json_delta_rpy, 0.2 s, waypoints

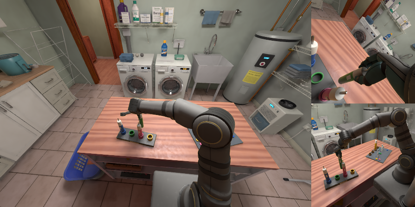R 452 308 207, 1 -1 -100, 99 13 0, 21, tips 13 22 105, 20 56 105, 5 56 105. Base. Camera 22 167 724, 73 6 -68, 9 -100 0

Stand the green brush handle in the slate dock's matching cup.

{"arm": {"position": {"x": -33.9, "y": 55.9, "z": -1.8}, "rotation": {"roll": 0.4, "pitch": 0.0, "yaw": 14.7}, "grip": 0.08, "thumb": {"thumb_x": -0.2, "thumb_y": 6.1, "thumb_z": -1.6}, "index": {"index_x": -0.1, "index_y": -2.3, "index_z": -0.4}, "middle": {"middle_x": -0.1, "middle_y": -3.2, "middle_z": -1.2}}}
